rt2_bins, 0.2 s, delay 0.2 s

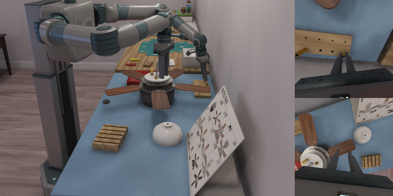R 606 -97 258, 0 0 -100, -16 -99 0, 35. L 722 466 44, 18 10 -98, -50 87 0, 14. Base. Camera 994 -1384 771, -31 85 -43, 94 34 -1

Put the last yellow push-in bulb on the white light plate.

0 128 128 128 128 128 128 185 128 128 132 128 128 128 254 128 128 128
